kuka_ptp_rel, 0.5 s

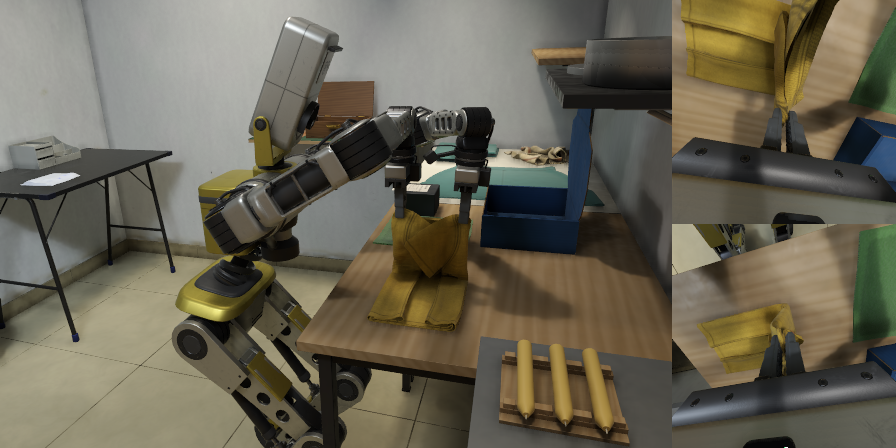R joints 121 3 -90 95 -59 88 -88, 313 72 922, 0 0 -100, 0 100 0, 7. L joints 110 21 -90 81 111 -101 -118, 456 69 921, -5 0 -100, 1 100 0, 8. Torso joints 220. Base. Camera 545 -1042 1307, -31 89 -34, 95 32 -4

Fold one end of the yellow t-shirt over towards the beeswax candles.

R: PTP_REL {A1 -0.43, A2 3.94, A3 -0.06, A4 4.22, A5 -0.46, A6 -0.17, A7 0.22}
R: GRIP(7.4)
L: PTP_REL {A1 -0.63, A2 -3.34, A3 0.38, A4 -2.00, A5 -0.37, A6 0.41, A7 1.30}
L: GRIP(6.9)
